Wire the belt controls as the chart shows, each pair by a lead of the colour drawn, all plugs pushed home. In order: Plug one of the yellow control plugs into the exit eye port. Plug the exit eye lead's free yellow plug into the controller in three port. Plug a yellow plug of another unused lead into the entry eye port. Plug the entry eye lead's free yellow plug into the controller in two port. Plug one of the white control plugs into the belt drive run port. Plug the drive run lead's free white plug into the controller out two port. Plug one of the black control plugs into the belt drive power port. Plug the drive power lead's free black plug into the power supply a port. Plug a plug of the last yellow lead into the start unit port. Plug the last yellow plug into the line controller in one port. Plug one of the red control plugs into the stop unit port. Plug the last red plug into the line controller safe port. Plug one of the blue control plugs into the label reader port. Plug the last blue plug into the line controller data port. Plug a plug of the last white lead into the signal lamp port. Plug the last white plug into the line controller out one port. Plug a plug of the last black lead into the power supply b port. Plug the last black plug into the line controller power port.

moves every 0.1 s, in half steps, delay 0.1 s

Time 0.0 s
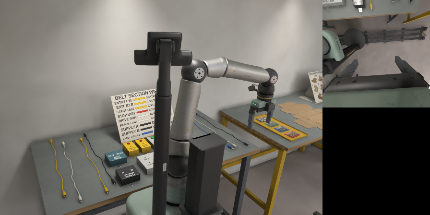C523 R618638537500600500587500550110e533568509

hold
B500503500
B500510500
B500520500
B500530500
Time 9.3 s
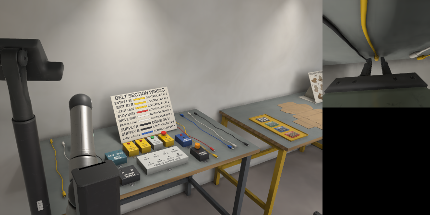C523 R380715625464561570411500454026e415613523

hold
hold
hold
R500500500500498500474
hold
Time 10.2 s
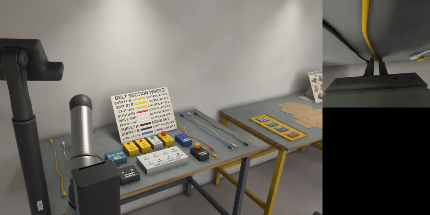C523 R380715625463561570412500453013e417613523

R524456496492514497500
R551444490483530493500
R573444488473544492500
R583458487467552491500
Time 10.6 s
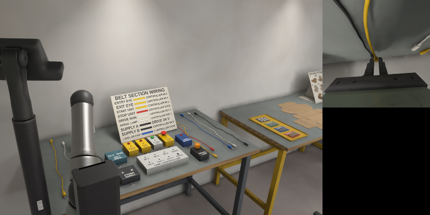C523 R388705623476569569405499468013e420603517

R583470487464556493500
R577478486464558497500
R575482486464558501500
R571486486463558507500
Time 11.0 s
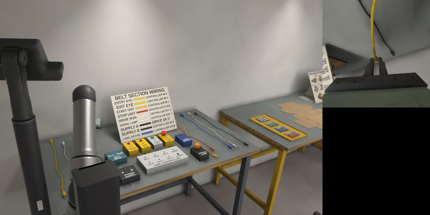C523 R406698621505585552401499510013e424601516

R567488487463558511500
R567490487465556513500
R565490487469556516500
R563492487470556520500
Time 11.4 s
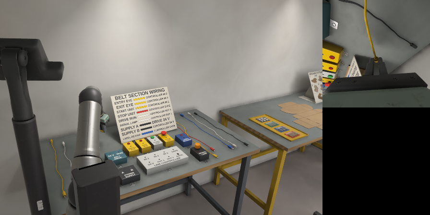C523 R421695617513597522414499552013e430607522

R563494487472556524500
R563494487476556526500
R563494485480556528500
R565494485481556533500
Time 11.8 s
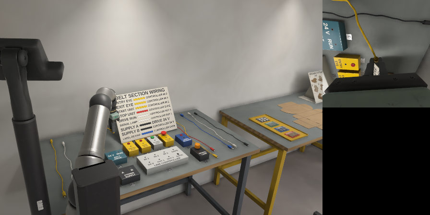C523 R435694614499600500445499583013e442615527

R567494485485558535500
R567496485489556535500
R567496485493556536500
R573496486497556536500e570484472
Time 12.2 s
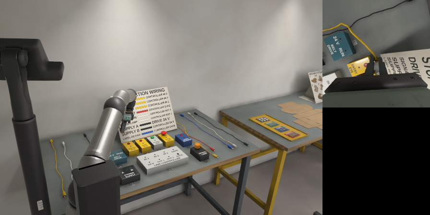C523 R450693611471596496486500599013e458617525

R578498484501554534500
R580502484505552533500
R578504484508546529500
R569506485506536523500
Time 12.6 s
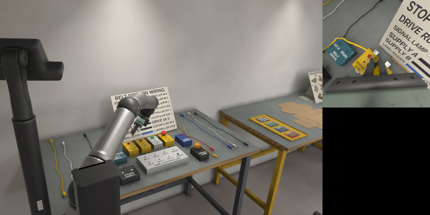C523 R467693608449585515527500596013e474612516

R553510490505524514500
R537518493503514508500
R522518496
R512512497
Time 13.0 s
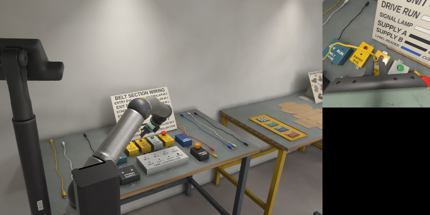C523 R478695606444579526543500590013e481613513

R504506500
R502504500
hold
hold
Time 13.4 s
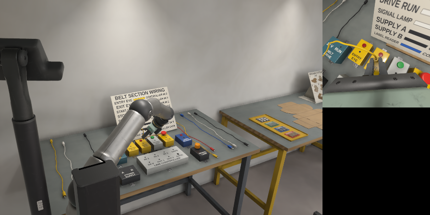C523 R479697606444579526543500590013e481613513

hold
R500510498
R500520498
R500522500
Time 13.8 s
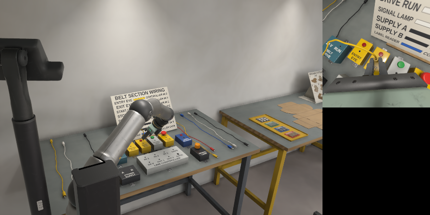C523 R479699605444579526543500590013e482614513

R500520500
R500516500
R500514500
R500514500
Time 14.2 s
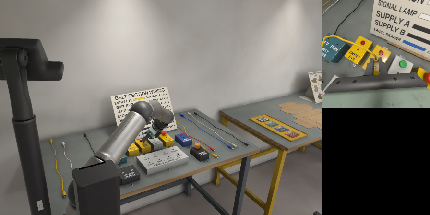C523 R479702605444579526543500590013e482616514

R500518500
R500522500
R500524500500502498500
R500524500
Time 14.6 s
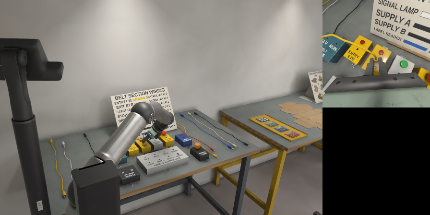C523 R478705605444578527543500590013e483617514

hold
R502510500
R502504500
hold
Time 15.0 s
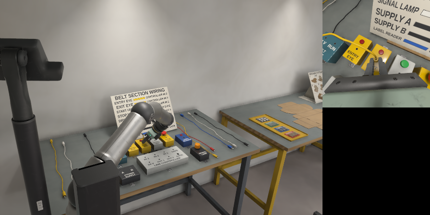C523 R478705605444578527543500590013e483617514

hold
R502504500500500500523
hold
hold
hold
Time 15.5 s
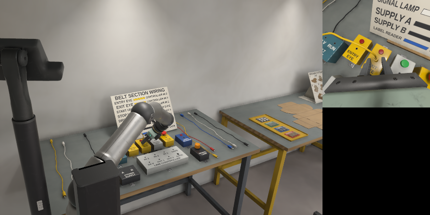C523 R479705605444578527543500590036e483617514

R502492498
R510482495
R519464489
R525440488
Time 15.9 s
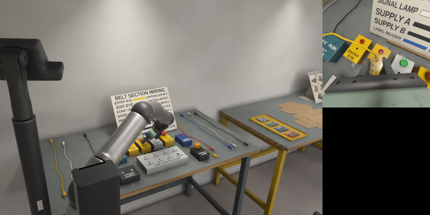C523 R480702604444579527543500590036e483615513

R521418490
R513404493
R504392496
R500382498
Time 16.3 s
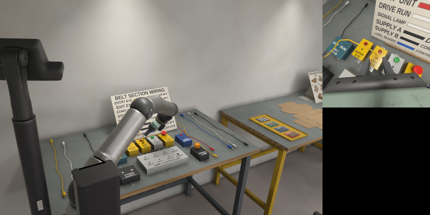C523 R484683603445579527543499590036e481606508

R491388481494500498500
R478406452489500493500
R462434423479504488500
R452464400467506483500
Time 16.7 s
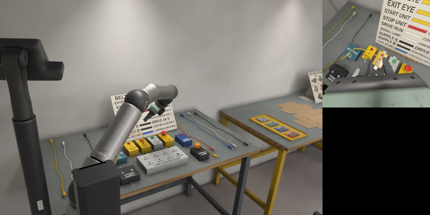C523 R481660595448582523544503590036e473593499

R447490387460508479500
R447506381456510474500
R447516381452512468500
R447522385451514464500
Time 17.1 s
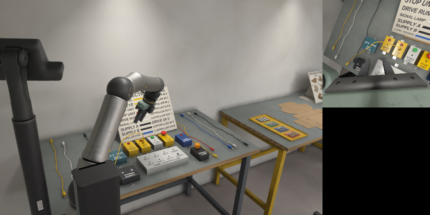C523 R469658570464593499553521582036e458579488

R447528387451514460500
R449534390451514456500
R450542394455514454500
R450548394458514452500
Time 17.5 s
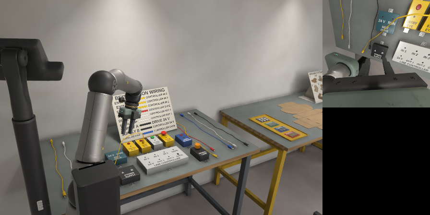C523 R458665546492594468570528566036e445574482

R452554396462512451500
R453564404466510451500
R457574412469510455500
R462586425473508458500
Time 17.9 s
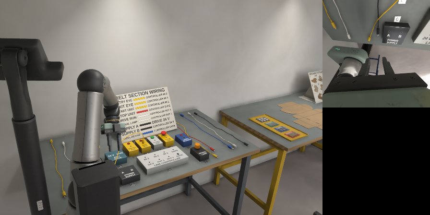C523 R447678523520580443584516552036e436576487

R473590442479504464500
R481588462484502473500
R490574477491502483500
R495556490497502492500
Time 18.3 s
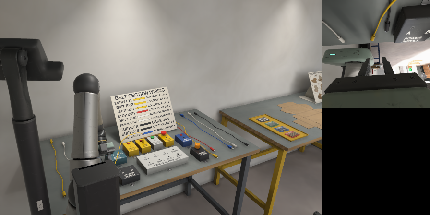C523 R442697512537563431588501548036e429587502

R498536496
R498520500
R500508500
R500502500
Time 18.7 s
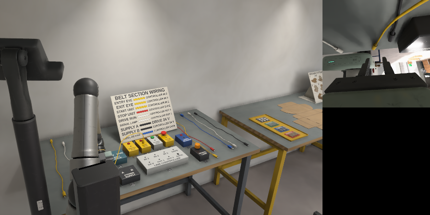C523 R442704511537562431588500547036e428590506

hold
hold
R501516492500502500497
R503534484498506500500
R503540486
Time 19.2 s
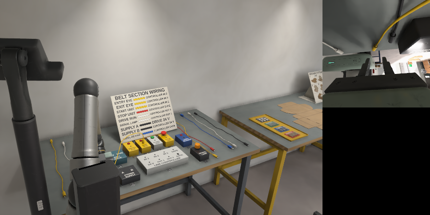C523 R442706510536562430589500546033e428592508

R503540492500502500500
R500534496
R500522500
R500512500
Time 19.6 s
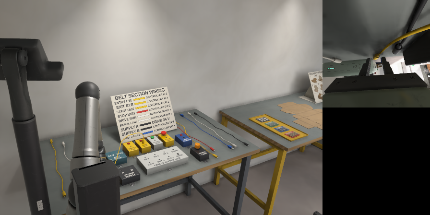C523 R442714508535561429590500545033e427597513

hold
hold
hold
R500500500500500502467
hold
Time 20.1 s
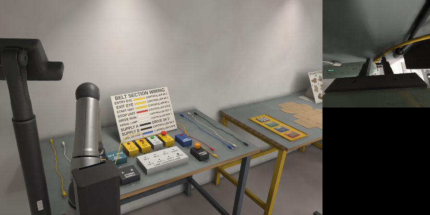C523 R442715508535561429589500545033e427597513

hold
hold
R500490500
R502474502
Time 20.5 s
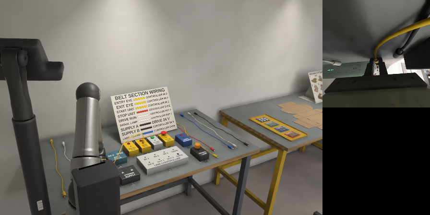C523 R442715508535561429590501545013e427596512

R507448509506500502500
R519422520513500507500
R533410533523502512500
R546414550531500517500
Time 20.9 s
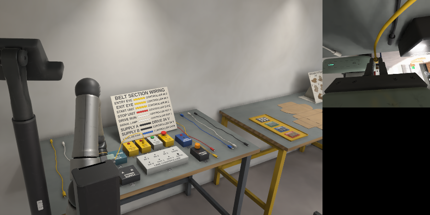C523 R445702511532568434590501545013e432583498

R557424563536500521500
R567434570542500523500
R572442576546498526500
R572448580550498526500
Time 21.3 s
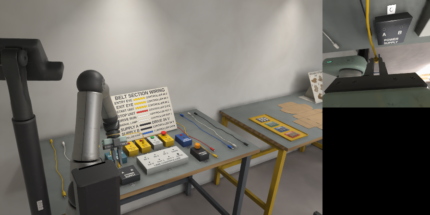C523 R458685526518589458589503545013e441573481

R574454584554500526500
R576460584554498528500
R576464584552498528500
R576468584552500526500
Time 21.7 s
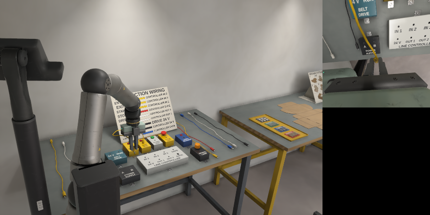C523 R475675544498600496588504547013e448571473

R575472586550500524500
R577476588548498524500
R577482590544498522500
R579486591543500519500
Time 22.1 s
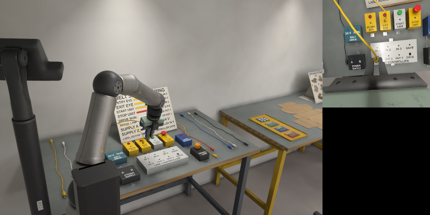C523 R492669563480593532587502549013e461575478

R575502588535500517500
R568528580525500514500
R546560558515500509500
R518592526
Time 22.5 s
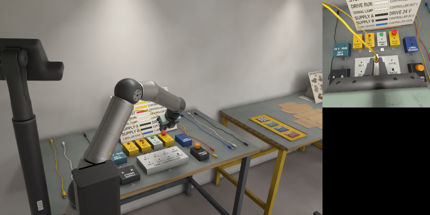C523 R509671581470580552587500550013e477586487

R500600506
R496588502
R498566500
R496546500
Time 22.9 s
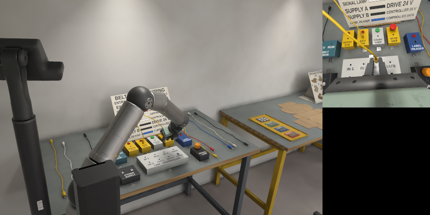C523 R510691583470579553587500550013e484594492

R496530500
R500518500
R500512500
hold
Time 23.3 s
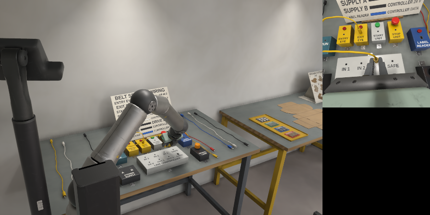C523 R510697583470579553587500550013e485596493

hold
R500500498
hold
R500500500
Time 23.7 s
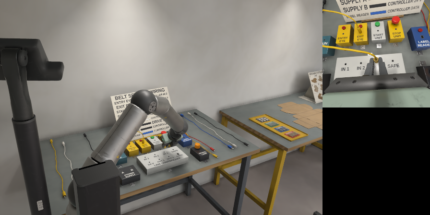C523 R509697583470579553587500550013e485596493

hold
hold
hold
hold
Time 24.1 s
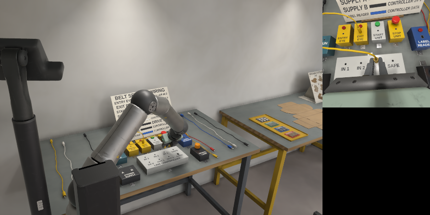C523 R509697583470579553587500550013e485596493

hold
R500508500504500502500
R500514500506502502500
R500518500506502502500
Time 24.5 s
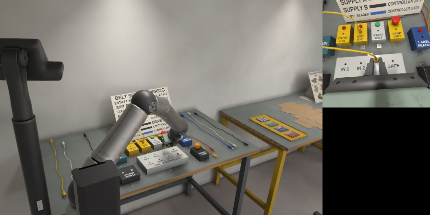C523 R510698583469578554587500549013e487597493

R498518500
R500516500
R500514500
R500514500
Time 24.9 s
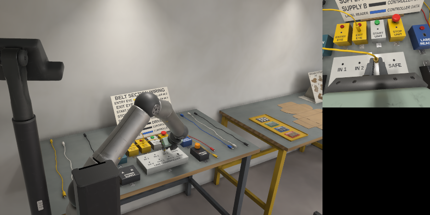C523 R509702583469577556587500549013e489598493

R500518498
R500520500498500500500
R500524500
hold
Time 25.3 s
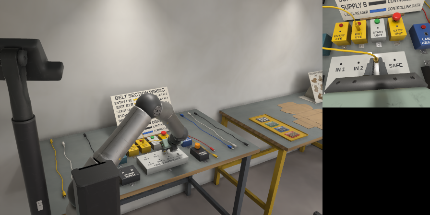C523 R509704583468576556587500549013e490600493

hold
R500508498
R500502498
hold
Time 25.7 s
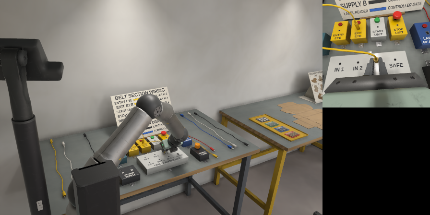C523 R509705583468576556587500549013e490600493

R500500498
hold
hold
R500500498498500500523
hold
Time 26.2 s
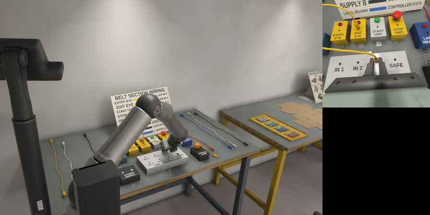C523 R509705583469577556587500549033e490600494

R500500500
hold
R502494496
R505484490
R509466483
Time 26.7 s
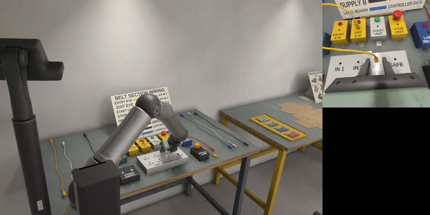C523 R510704582469577555587500549036e489598493

R514442475
R514424477
R509416487
R504406496
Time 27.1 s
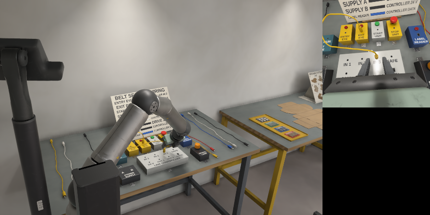C523 R512690578469577555587500549036e484590487

R500388500
R482388499502498500500
R452400494502494496500
R422426496505488492500
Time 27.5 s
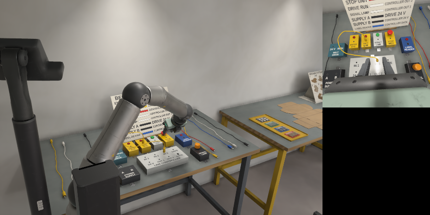C523 R510666577469577556587499550036e474581480

R396456500511480485500
R381480505514472479500
R377490506516466473500
R377498512518462471500
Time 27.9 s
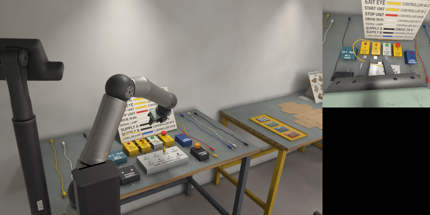C523 R486657577469576557576483563036e461573472

R378502514518460469500
R380506517521458466500
R380508519521456464500
R382510521521456464500
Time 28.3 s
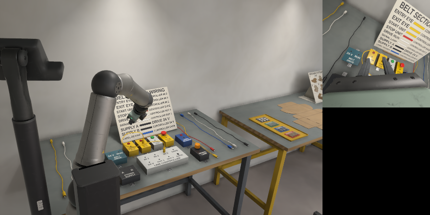C523 R459658580470575559545456578036e453571470

R386512523523456462500
R388512523523456462500
R390514523521454462500
R392516525521454460500
